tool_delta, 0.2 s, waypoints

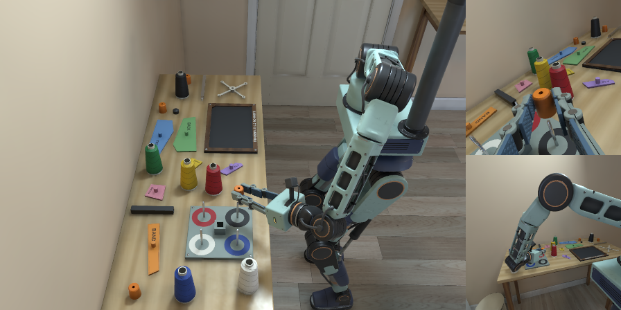R 36 929 858, -72 28 64, 67 1 75, 29. Base. Camera 1057, 1 67 74, 100 -1 0

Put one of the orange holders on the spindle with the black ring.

R490494501501500498471
